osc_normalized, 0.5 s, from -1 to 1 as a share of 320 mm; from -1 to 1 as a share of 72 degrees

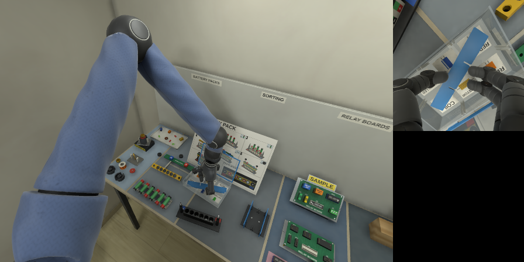R 192 -800 19, 7 6 -100, 85 -53 3, 37, tips 0 -31 159, 15 27 160, -15 28 160. Base. Camera -146 -382 845, 53 -54 -65, -71 -70 1

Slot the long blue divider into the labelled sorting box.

[-0.005, -0.005, -0.004, -0.027, 0.040, -0.040, 0.46, 0.000, 0.000, 0.000, 0.000, 0.000, 0.000, 0.000, 0.000, 0.000, 0.000, 0.000, 0.000]
